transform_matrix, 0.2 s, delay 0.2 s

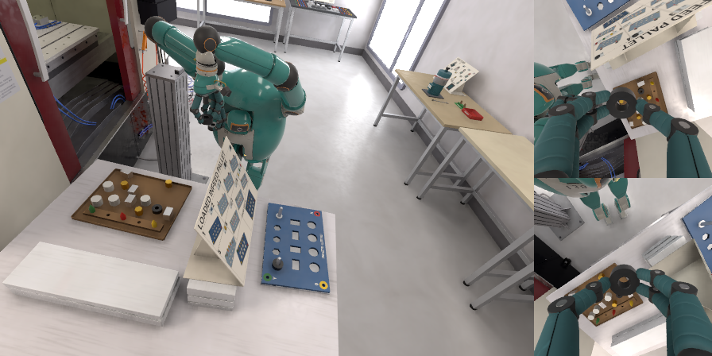R 347 -6 356, 0 -1 -100, 32 95 -1, 33, tips 0 -25 145, 12 25 147, -12 24 146. L 497 52 483, 0 0 -100, 97 -23 0, 33, tips 0 25 145, 12 -25 146, -12 -25 146. Base. Camera 1196 462 969, -72 -17 -67, -36 92 15
right matrix: -0.947 0.321 -0.002 0.347 0.321 0.947 -0.005 -0.006 0.000 -0.005 -1.000 0.356; gripper: 0.033; thumb: 0.000 -0.025 0.145; index: 0.012 0.025 0.147; middle: -0.012 0.024 0.146
left matrix: 0.230 0.973 -0.001 0.497 0.973 -0.230 -0.003 0.052 -0.004 0.000 -1.000 0.483; gripper: 0.033; thumb: 0.000 0.025 0.145; index: 0.012 -0.025 0.146; middle: -0.012 -0.025 0.146
base: 0.000 0.000 0.000

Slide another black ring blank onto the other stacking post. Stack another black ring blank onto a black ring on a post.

right matrix: -0.947 0.320 -0.002 0.347 0.320 0.947 -0.005 -0.006 0.000 -0.005 -1.000 0.356; gripper: 0.018; thumb: 0.000 -0.010 0.140; index: 0.012 0.011 0.143; middle: -0.012 0.013 0.143
left matrix: 0.230 0.973 -0.001 0.497 0.973 -0.230 -0.003 0.052 -0.003 0.000 -1.000 0.483; gripper: 0.018; thumb: 0.000 0.008 0.139; index: 0.012 -0.013 0.142; middle: -0.012 -0.013 0.142
base: 0.002 0.021 0.002
